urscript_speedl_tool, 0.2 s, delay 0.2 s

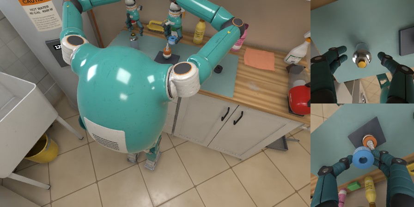R 98 573 832, 2 100 5, -65 -3 76, 39, tips 0 -28 145, 12 28 147, -12 28 146. L -130 614 981, 5 100 6, 77 0 -64, 72, tips 0 46 145, 12 -43 146, -12 -44 147. Base. Camera 1638, -1 83 56, 100 1 0

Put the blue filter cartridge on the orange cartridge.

speedl(in_tool([0.009, 0.037, 0.016, 0.00, 0.00, 0.00]), a=5) # right
rq_move(208) # right
set_thumb([0.000, 0.000, 0.000]) # right
set_index([0.000, 0.000, 0.000]) # right
set_middle([0.000, 0.000, 0.000]) # right
speedl(in_tool([0.000, 0.000, 0.000, 0.00, 0.00, 0.00]), a=5) # left
rq_move(109) # left
set_thumb([0.000, 0.000, 0.000]) # left
set_index([0.000, 0.000, 0.000]) # left
set_middle([0.000, 0.000, 0.000]) # left
set_base([0.000, 0.000, 0.00])
